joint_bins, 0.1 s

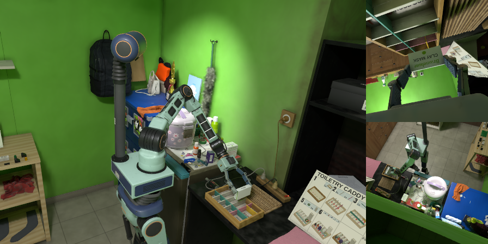R joints -37 63 -43 115 -43 31 -40, 451 -237 71, -1 -86 -51, 100 -1 0, 98. Torso joints 442. Base. Camera -542 -1033 920, 54 75 -38, 83 -55 8

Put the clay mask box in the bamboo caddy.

129 129 129 126 128 129 128 163 128 128 128 128
